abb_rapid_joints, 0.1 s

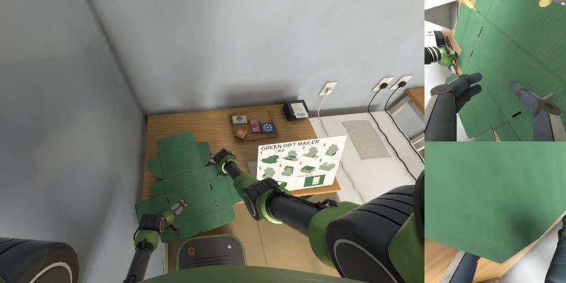R joints -17 19 36 -25 -51 -29, 573 -79 -6, 48 33 -81, 26 83 50, 60, tips 0 27 116, 12 104 127, -12 103 128. L joints -9 -30 97 2 -57 -41, 316 117 64, 53 -53 -66, -38 54 -75, 46, tips 0 32 146, 12 -31 147, -12 -31 147. Torso joints 833. Base. Camera 99 -6 1023, 51 -5 -86, -10 -99 0
T_ROB_R: MoveAbsJ [-17.3,19.5,36.2,-24.6,-51.4,-28.5], vmax, fine, tool0;
T_ROB_R: g_MoveTo 60.0;
T_ROB_R: Set_thumb [0.0,26.8,115.9];
T_ROB_R: Set_index [11.5,104.4,127.2];
T_ROB_R: Set_middle [-11.5,103.4,128.0];
T_ROB_L: MoveAbsJ [-9.3,-30.3,97.4,2.3,-57.3,-41.4], vmax, fine, tool0;
T_ROB_L: g_MoveTo 45.9;
T_ROB_L: Set_thumb [0.0,32.2,145.8];
T_ROB_L: Set_index [11.5,-30.8,146.8];
T_ROB_L: Set_middle [-11.5,-30.8,146.8];
Set_torso [832.8];
Set_base [0.0,0.0,0.0];

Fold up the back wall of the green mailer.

T_ROB_R: MoveAbsJ [-17.2,19.4,36.0,-24.6,-51.1,-28.6], vmax, fine, tool0;
T_ROB_R: g_MoveTo 58.8;
T_ROB_R: Set_thumb [0.0,26.0,115.0];
T_ROB_R: Set_index [11.5,103.4,128.2];
T_ROB_R: Set_middle [-11.5,103.6,127.9];
T_ROB_L: MoveAbsJ [-16.9,-26.2,91.7,-2.7,-51.2,-22.3], vmax, fine, tool0;
T_ROB_L: g_MoveTo 46.2;
T_ROB_L: Set_thumb [0.0,32.9,145.3];
T_ROB_L: Set_index [11.5,-31.2,146.9];
T_ROB_L: Set_middle [-11.5,-31.2,146.9];
